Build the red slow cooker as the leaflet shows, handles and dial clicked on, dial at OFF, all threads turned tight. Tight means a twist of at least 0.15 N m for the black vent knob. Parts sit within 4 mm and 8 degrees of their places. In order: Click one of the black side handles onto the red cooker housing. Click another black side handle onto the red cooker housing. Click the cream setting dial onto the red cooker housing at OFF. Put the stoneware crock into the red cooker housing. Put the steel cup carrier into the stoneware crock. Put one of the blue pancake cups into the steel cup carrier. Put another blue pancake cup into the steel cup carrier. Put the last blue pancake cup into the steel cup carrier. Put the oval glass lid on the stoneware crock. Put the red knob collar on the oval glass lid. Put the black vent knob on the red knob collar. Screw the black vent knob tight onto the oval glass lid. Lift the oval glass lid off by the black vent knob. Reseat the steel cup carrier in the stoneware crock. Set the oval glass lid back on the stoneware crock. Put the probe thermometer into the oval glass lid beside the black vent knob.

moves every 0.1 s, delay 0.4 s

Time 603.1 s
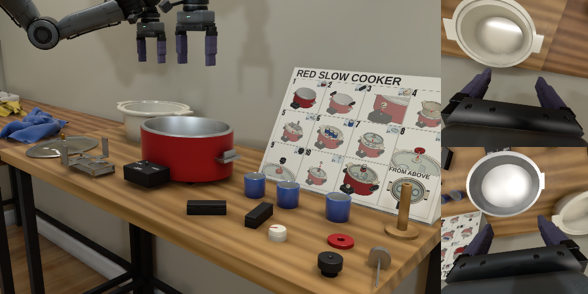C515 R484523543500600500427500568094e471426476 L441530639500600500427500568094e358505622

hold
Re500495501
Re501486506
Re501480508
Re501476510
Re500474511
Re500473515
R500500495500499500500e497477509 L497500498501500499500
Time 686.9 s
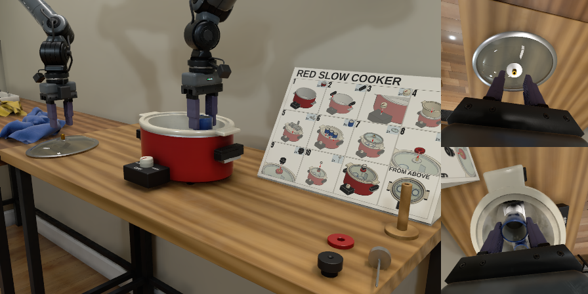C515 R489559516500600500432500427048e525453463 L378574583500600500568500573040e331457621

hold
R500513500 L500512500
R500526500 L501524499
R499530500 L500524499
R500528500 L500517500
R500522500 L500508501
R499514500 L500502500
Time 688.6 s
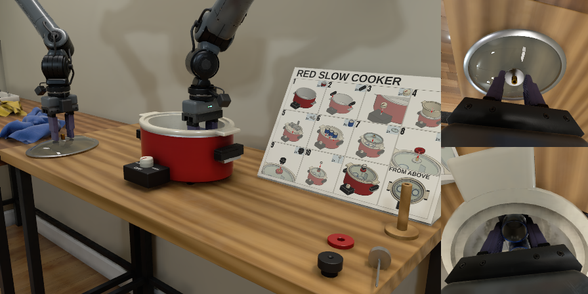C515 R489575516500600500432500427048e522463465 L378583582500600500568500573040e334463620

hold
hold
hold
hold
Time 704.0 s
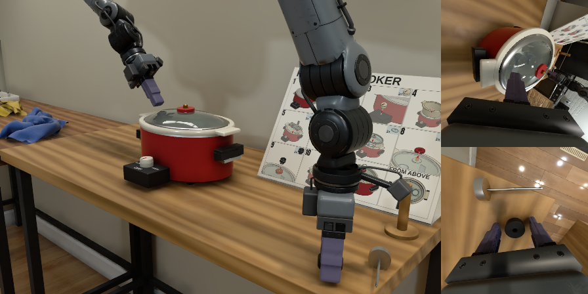C515 R541589402500600501477500403058e508451402 L459550544547577456556436447000e380458621

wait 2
R499487502500491500500
R497473506500481500500
R492468516500472500500
R486469530500464500500
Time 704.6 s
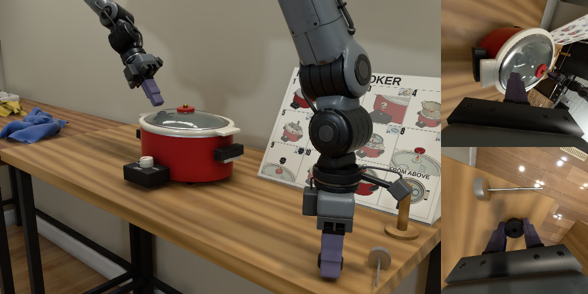C515 R541589402500600500477500403036e508451402 L459550544547577456556436447000e380458621

R480474542500460500500
R477479549500460501500
R476482552500460501500
R476482553500459500500
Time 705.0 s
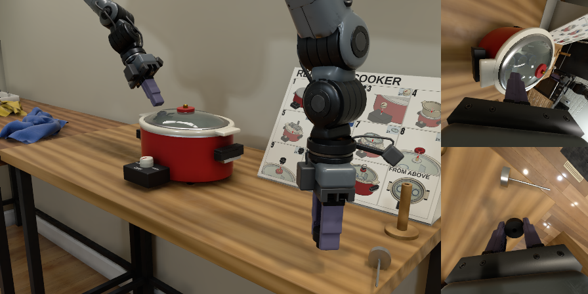C515 R539578407500600500511500401036e504444396 L459550544547577456556436447000e380458621

R475481552500460500500
R475481551500460500500
R476482551500460501500
R476482552500460501500
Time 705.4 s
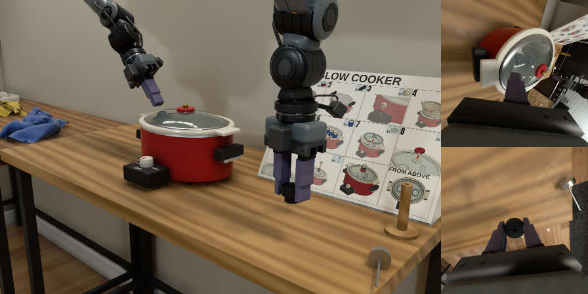C515 R529568429500600500567500426036e500439392 L459550544547577456556436447000e380458621

R476482552500460500500
R476482552500460500500
R476481552500460501500e525510537
R475481552500460501500
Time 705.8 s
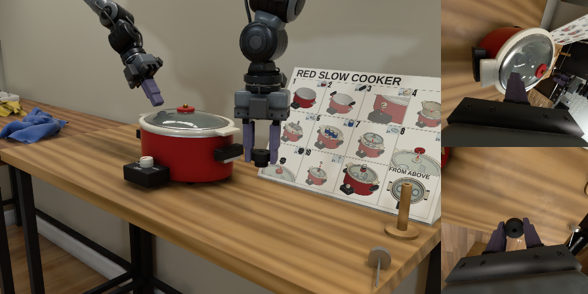C515 R517559452500600500598500480036e504441396 L459550544547577456556436447000e380458621

R476481552500460500500
R475482551499460500500
R475481552500460500500e521501561
R475481552500460500500e518489569
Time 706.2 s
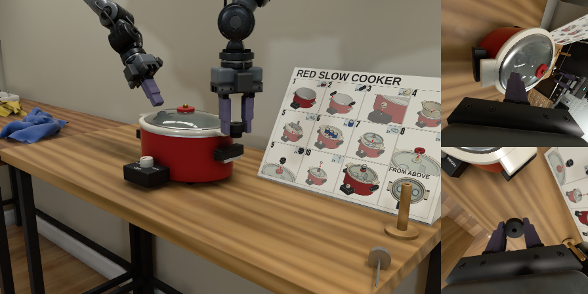C515 R506551475500600500591500542036e513446408 L459550544547577456556436447000e380458621

R476481552500460500500e514474574
R476482551500461500500e505471575
R478484548499461500500e499471569
R479488543499464501500e493481557
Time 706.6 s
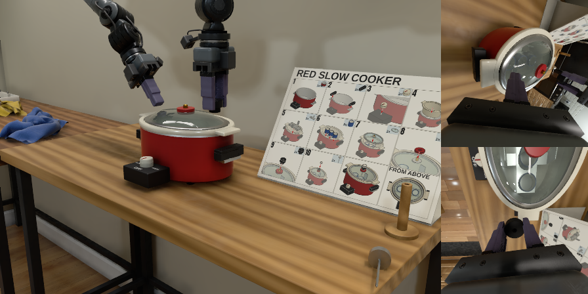C515 R495542498501600500549500587036e523449433 L459550544547577456556436447000e380458621

R485497532500475501500e493492538
R491507518501487500500e494503523
R496509508501495500500
R498507503
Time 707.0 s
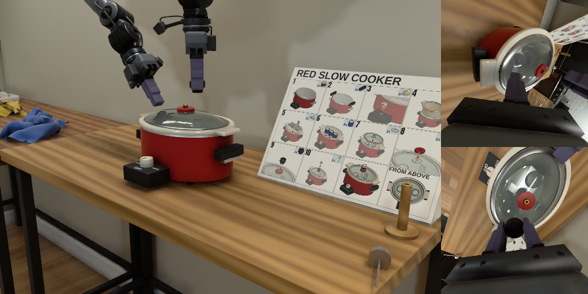C515 R485535520501600500490501600036e526437465 L459550544547577456556436447000e380458621

hold
R500501500
hold
hold
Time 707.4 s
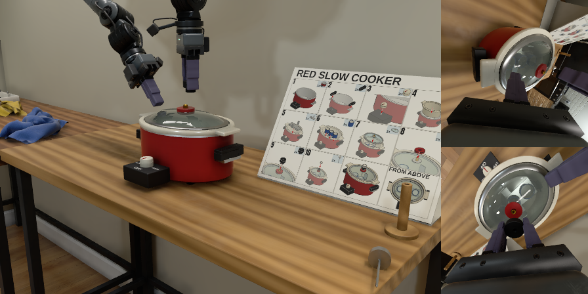C515 R481537527500600500472500596036e524436477 L459550544547577456556436447000e380458621

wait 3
R495508498 L500506500
R491516497 L500512500
R491516497 L499512499
R496511498 L500509500
R499508499 L500507500
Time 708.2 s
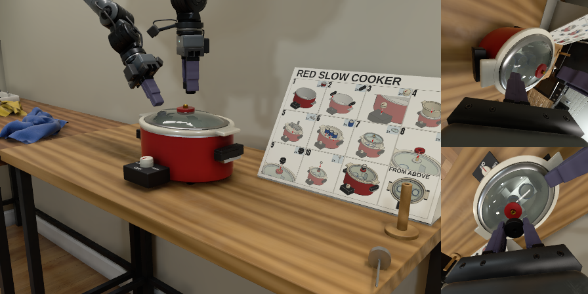C515 R481538528500600500472500596036e524437477 L459550544547577456556436447000e380458621

R500506500 L499506500
R500505500 L499506500
R500504500
hold
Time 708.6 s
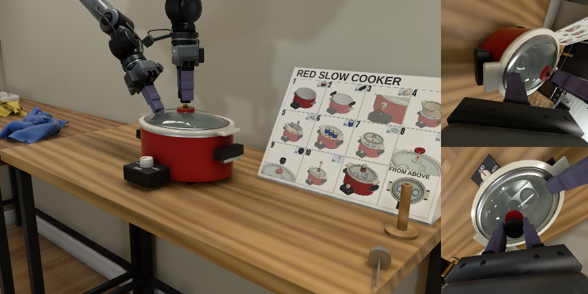C515 R478544526500600500472500596036e523441479 L459555544547577456556436447000e381461620

R500503500500500500500
hold
hold
R500503500500524500500
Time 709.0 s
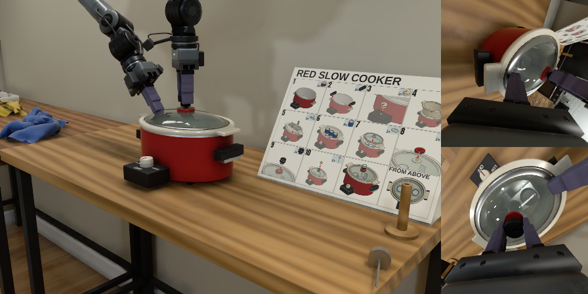C515 R478545526500600500472500596036e523442480 L459555544547576456555435448000e380461620

R500503500500547500500
R500503500500554500500
R500503500500556500500
R500503500500556500500e500510496
R500503500501556500500
R500503500501556500500e500503498
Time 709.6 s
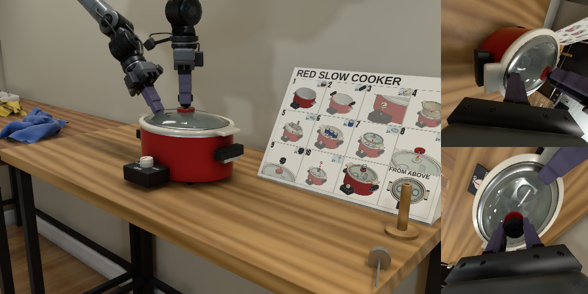C515 R478546526500600500507500600036e523444479 L459555544547576456555435448000e380462620

R500503500500556500500e500497502
R500503500500556500500
R500503500501556500500e500506496
R500503500500556500500e500498501
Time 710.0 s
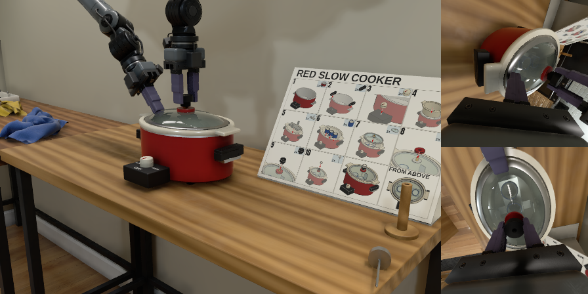C515 R478546526500600500579500561036e523449477 L459555544547576456555435448000e380462620

R500503500500556500500e500497502
R500503500500556500500
R500503500500556500500e500503499
R500503500500556500500e500497502
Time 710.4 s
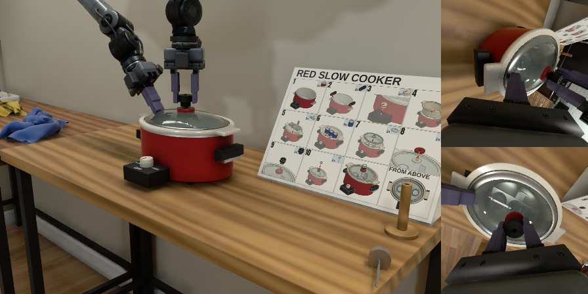C515 R478546526500600500598500481036e523449476 L459555544547576456555435448000e380462620

R500503500500556500500
R500503500500556500500e499506499
R500503500500556500500e499498503
R500503500500556500500
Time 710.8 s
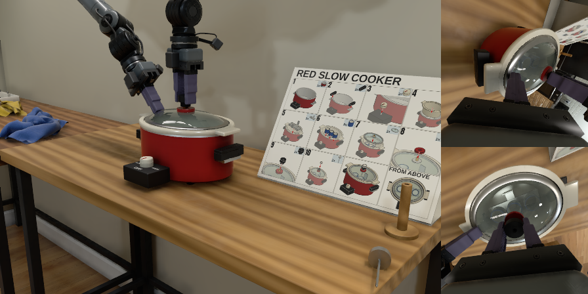C515 R478546526500600500551500414036e523448476 L459555544547576456555435448000e380462620

R500503500500556500500e499506499
R500503500500556500500e499500502
R500503500500556500500e499498503
R500503500500556500500
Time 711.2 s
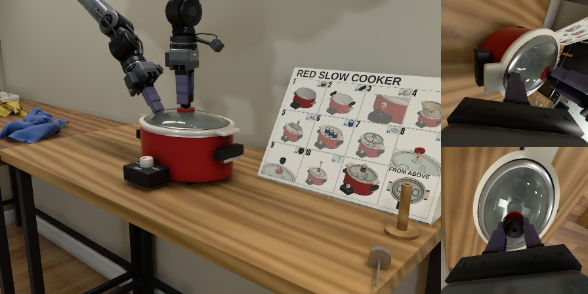C515 R478546527500600500468500405036e523448477 L459555544547576456555435448000e380462620

R500503500500556500500e499507499
R500503500500555500500e500498502
R500502500500552500511e500497502
R500502500500533500500
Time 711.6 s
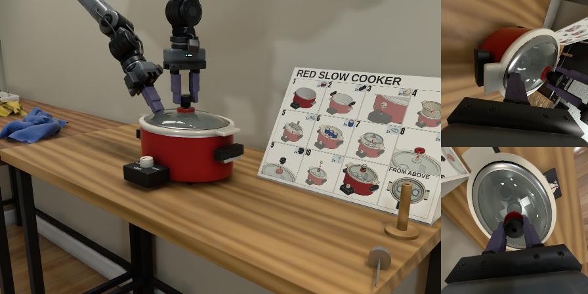C515 R478546527500600500408500461036e523448477 L459555544547576456555435448000e380461620

hold
hold
hold
hold
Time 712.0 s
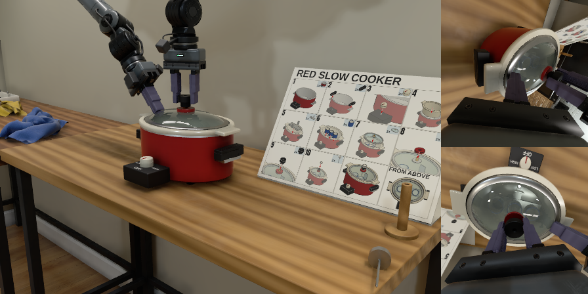C515 R478546527500600500409500541036e523448477 L459555544547576456555435448000e380462620

hold
hold
R500500500500477500500
R501501499500453500500e499493505
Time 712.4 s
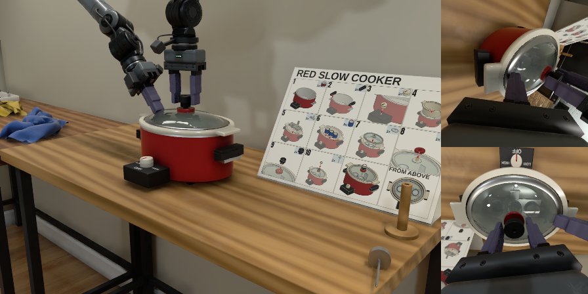C515 R478546527500600500413500550047e523449477 L459555544547576456555435448000e380462620

R500500499500445500500 L498506499500500501500
R500500498500445500500
R504500495499444499500e499489505
R507500495499444498500e501486504
R508500499500444498500e500489504
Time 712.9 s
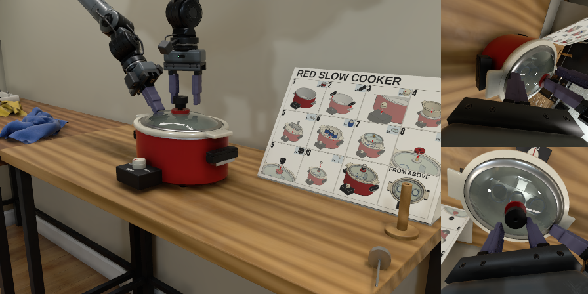C515 R478546527500600500401500517048e523447478 L459555544547576456555435448000e380461620

R510500502501444498500e499489505
R510500506502444498500e499487506
R508500508503444499500e498489506 Le501502499
R507500510503444499500e499490506
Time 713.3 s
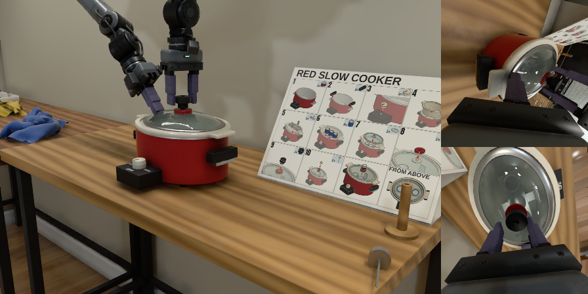C515 R475546526498600499422498437049e522443480 L459556544548576456556435448000e380462620

R502500510503444500500e498490508 L500503499
R502500510503445500500e497490508
R501500509503445501500e497488507
R498500505502445501500e500498500
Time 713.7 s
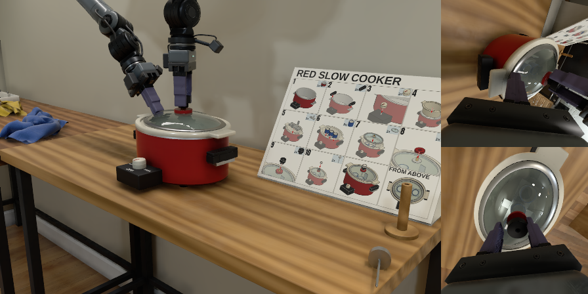C515 R477546524499600498496498400049e522438482 L459556544547576456556435448000e380462620

R499500503501445500500e501504498
R500501500500444500500
R500500500500444500500e500500500
R500500499500445500500 Le504499499
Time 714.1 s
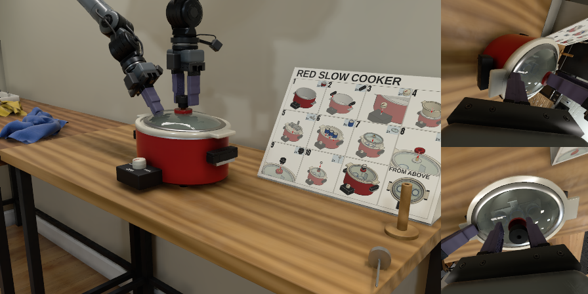C515 R478546526500600499573499432048e521433485 L459556544547576456556435448000e380462620

R501500498500445500500e501502498
R504500500500444500500
R507500500501445499500e499497501
R509500503502445499500e502503495
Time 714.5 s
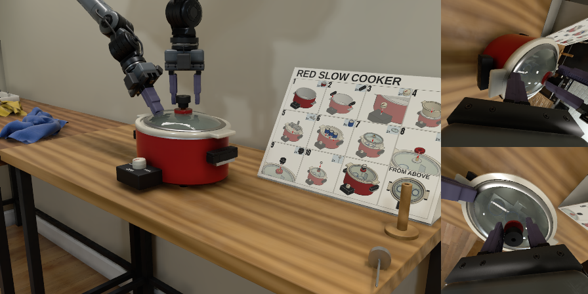C515 R478546527500600500599500511048e521434485 L459556544547576456556435448000e380462620

R507500507502445499500e501503498
R507500508502444499500e498494505
R506500509503448499482e496490508
R502501510503468500500
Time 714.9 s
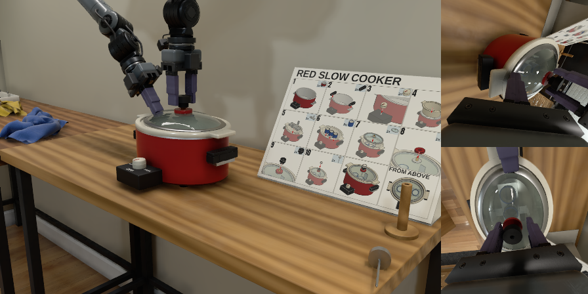C515 R476546525499600498557502582049e521433485 L458556544547576456556435448000e380461620

R502500509
hold
hold
hold
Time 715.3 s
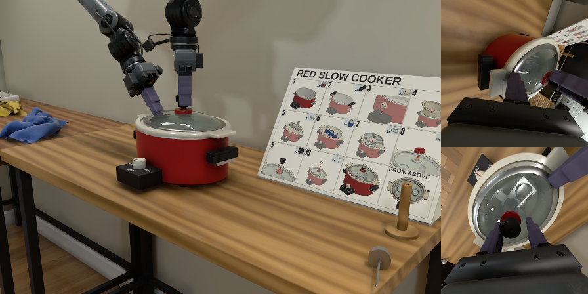C515 R477546524499600497478502598049e520431486 L458556544547577456556436448000e380461620

R497500512504505501500
R497501512504525500500
R497501512504546500500
R496501513504556500500
